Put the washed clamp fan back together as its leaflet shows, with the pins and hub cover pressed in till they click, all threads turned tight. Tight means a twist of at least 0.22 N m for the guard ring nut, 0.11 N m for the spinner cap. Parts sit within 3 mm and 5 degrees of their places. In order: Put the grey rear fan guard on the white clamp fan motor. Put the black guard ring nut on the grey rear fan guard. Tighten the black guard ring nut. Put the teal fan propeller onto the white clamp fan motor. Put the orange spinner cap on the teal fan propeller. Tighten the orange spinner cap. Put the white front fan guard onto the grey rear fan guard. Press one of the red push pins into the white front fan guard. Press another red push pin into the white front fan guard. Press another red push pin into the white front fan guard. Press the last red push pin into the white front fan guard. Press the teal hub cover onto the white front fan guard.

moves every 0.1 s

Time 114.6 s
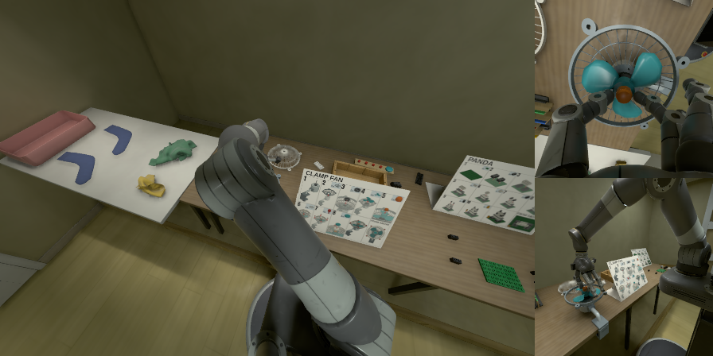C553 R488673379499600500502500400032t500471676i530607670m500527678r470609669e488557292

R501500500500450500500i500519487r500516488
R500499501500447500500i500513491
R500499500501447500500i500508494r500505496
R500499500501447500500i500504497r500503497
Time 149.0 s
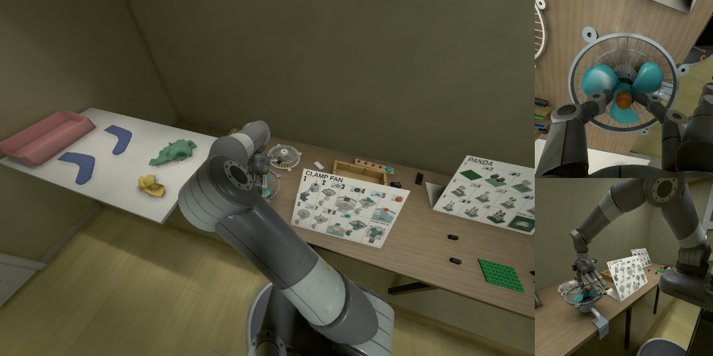C553 R490675379501600500499500400035t500469676i530624657m500528678r470624657e480564290

R500502500499456500500
R500500500499448500500
R501500499499446500500t500501500
R500500499499446500500
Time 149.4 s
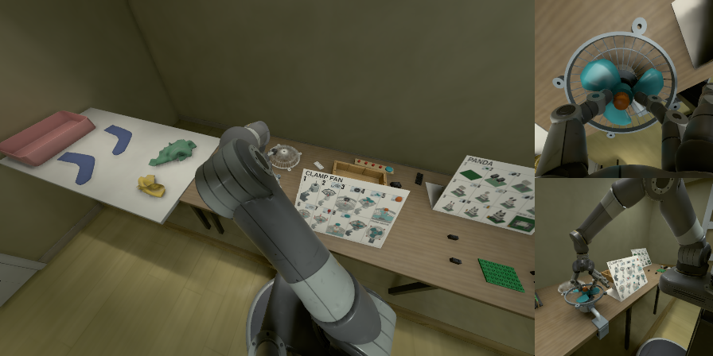C553 R490675379501600500568499426037t500468676i530625657m500528678r470624657e488557293

R500501499499447500500t500503499
R501501498499447500500
R502501498499448500500t500504499
R503501499499465500500t500505499
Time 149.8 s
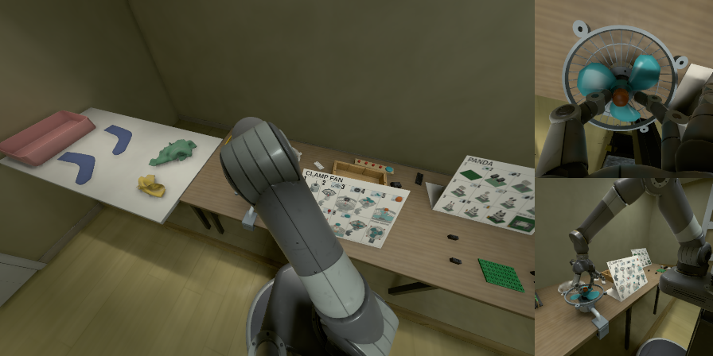C552 R489675379501600500600499500038t500467676i530625657m500528678r470624657e498552297

hold
R502501500500499500500t500506499
hold
Rt500506498
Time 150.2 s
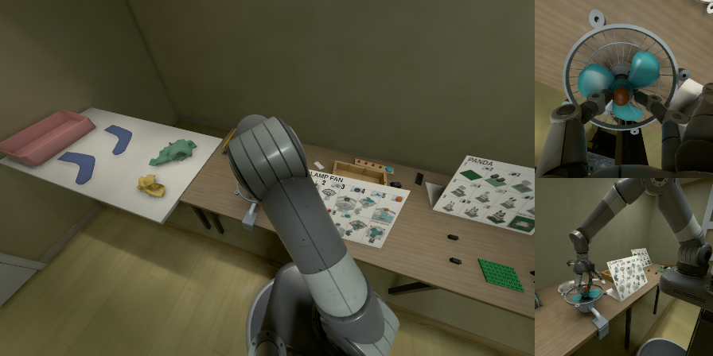C552 R489675379500600500599500512037t500468676i530625657m500528678r470624657e500552297

R502499500t500506498
R499496500t500507498
R497495500
R496496500
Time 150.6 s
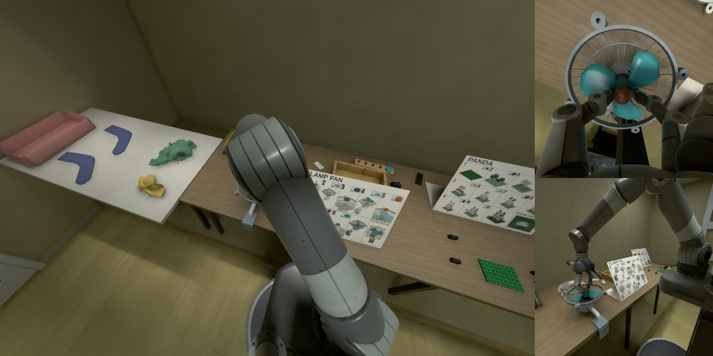C553 R488674379501600500599499511033t500472675i530625657m500528678r470624657e499551297

Rt500502500
Rt500499501
R500500499t500496501
hold
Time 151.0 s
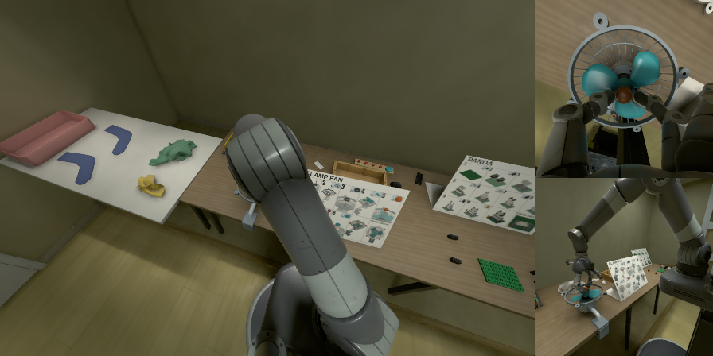C553 R488673379501600500599499511033t500472675i530625657m500528678r470624657e499551296

Rt500501501m500498500
Rt500504500m500495500
Rt500504500
Rt500505500m500495500
Rt500504500m500495500
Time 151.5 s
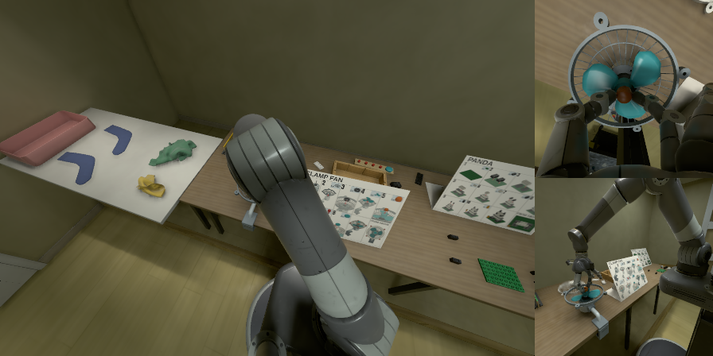C553 R488673379501600500599499511026t500475676i530625657m500524678r470624657e499551296

Rt500505498i500498501m500491497r500499502
Rt500512495i500495505m500480492r500496504
Rt500519492i500493506m500470486r500493506
Ri500492506r500493506
Rt500519492i500492506m500469486r500492506
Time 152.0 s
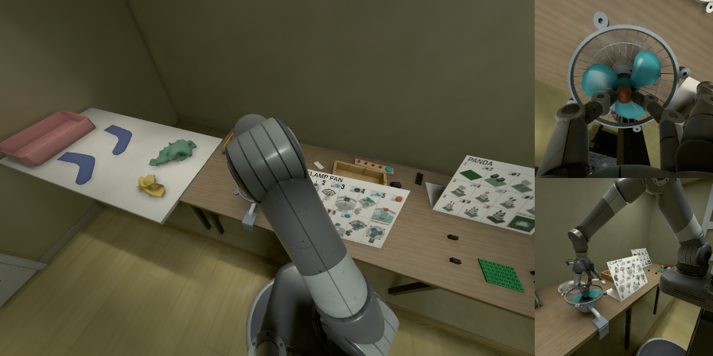C553 R488674379501600500599499511022t500477675i530619662m500522677r470620661e499551296

Ri500492506r500492506
R500499500500510500500i500492505r500492506
R500499500500523500500i500492505r500492505
R500499500500529500500i500492505r500492505
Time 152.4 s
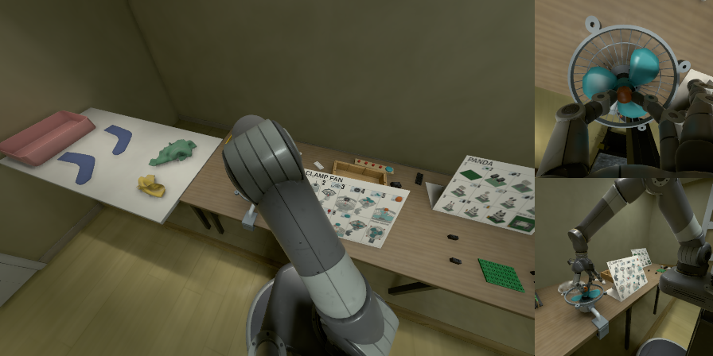C553 R488674379501600500600499494021t500477675i530607670m500522677r470610669e497552296

R500499500501531499500i500492505r500492505
R500500501501531499500i500492504r500492504
R501500502501531500500
R501501501500531500500e485509495
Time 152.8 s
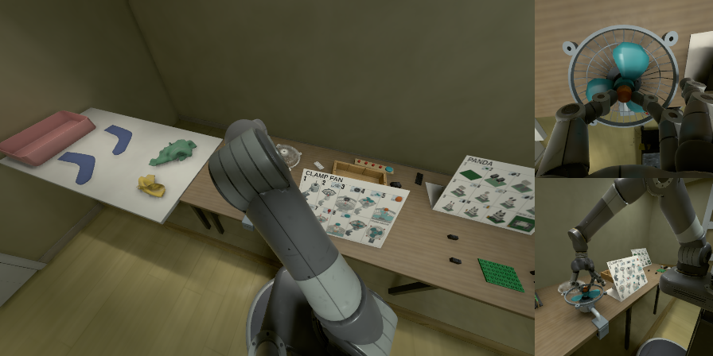C552 R488673379501600500589499455020t500478674i530599674m500522677r470601674e493554294

R500501500500530500500t500518493i500496502r500496502
R500502500500520499500
hold
R502503501500502500500
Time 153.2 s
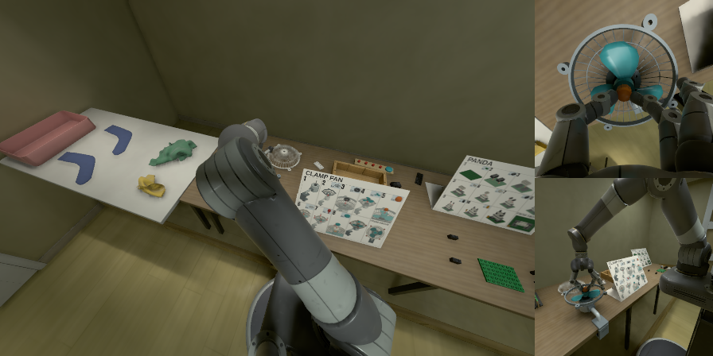C552 R487673379501600500568499427018t500479674i530595676m500520676r470596676e488557292

hold
R500500500500500500500
Rm500472488r500499500
hold
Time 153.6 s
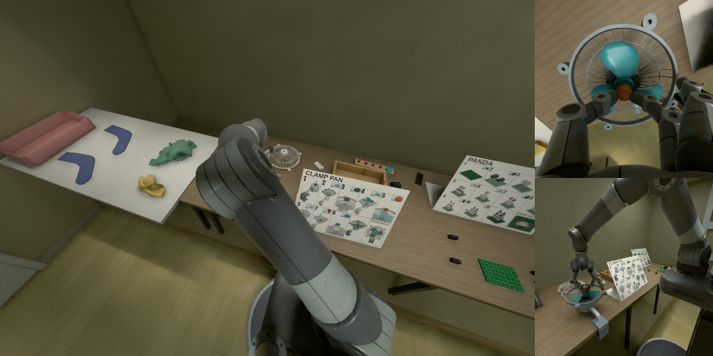C553 R487672379501600500568499427017t500479674i530594677m500520676r470595676e488556292

hold
R500500500
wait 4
Rt500510497m500484495
Rt500501500m500498500
Rt500499500m500501500
Rt500498500m500502500
Rt500497499m500502499
hold
Rm500501500
Rt500499500m500501500
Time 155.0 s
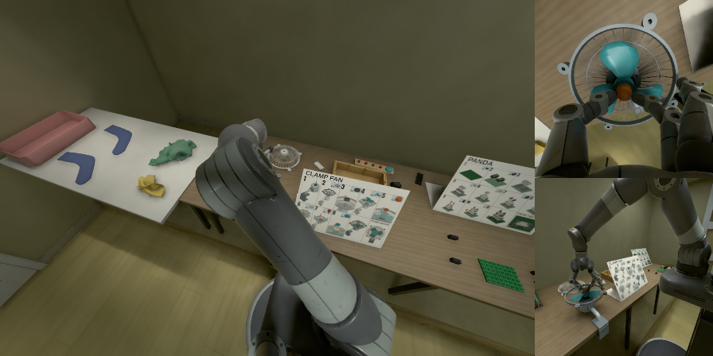C553 R487673379501600500568499426025t500475674i530594677m500523677r470594676e488556292

hold
Ri500506497m500501500r500506497
Rt500498501i500517491m500502501r500516491
Rt500497501i500517491m500503501r500517491
Rt500497501i500516490r500516490
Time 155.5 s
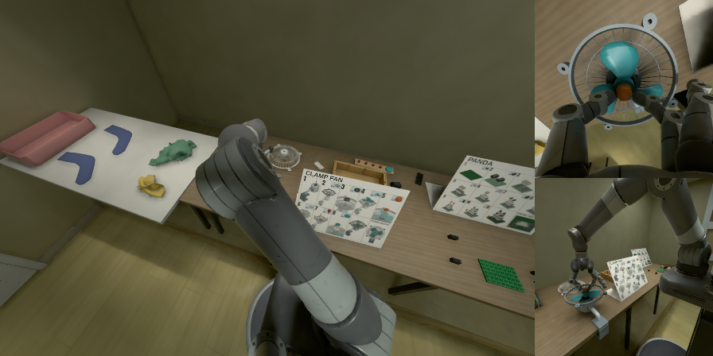C553 R487673379501600500568499426028t500473675i530608670m500525677r470607670e488556292

R501496500i500512491r500514490
R502489501i500510492r500512491
R502486502t500499501i500509493r500509493
Ri500506495
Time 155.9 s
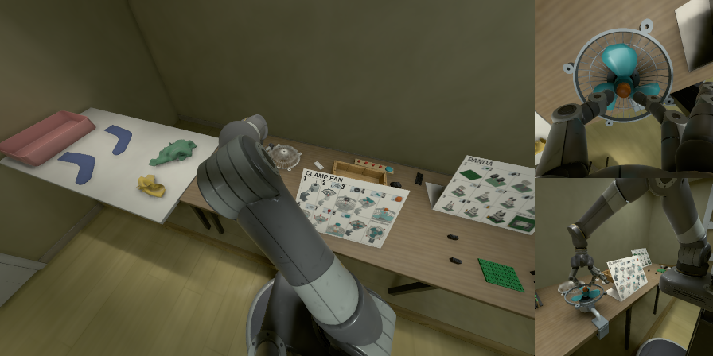C552 R488668379501600500568500426032t500471676i530623659m500526678r470623658e489555291

hold
Rr500501499
hold
Rt500497501m500503501
Rt500484505m500517505
